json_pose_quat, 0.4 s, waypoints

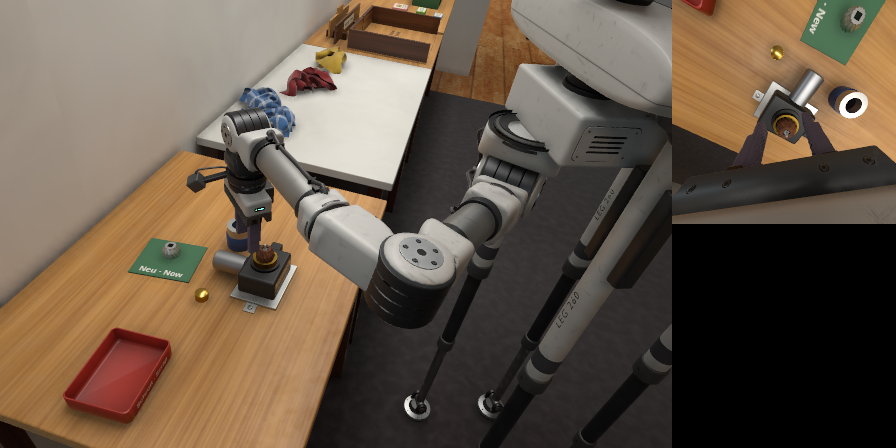R 691 -46 139, 1 -1 -100, 39 -92 1, 49. Base. Camera 661 617 718, -16 -76 -63, -99 12 10
{"arm": {"position": [0.691, -0.046, 0.139], "rotation": [0.004, 0.980, 0.200, 0.006], "gripper": 0.049}, "base": [0.000, 0.000, 0.000]}

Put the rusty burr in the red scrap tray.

{"arm": {"position": [0.658, -0.056, 0.104], "rotation": [0.002, 0.998, 0.055, 0.004], "gripper": 0.050}}
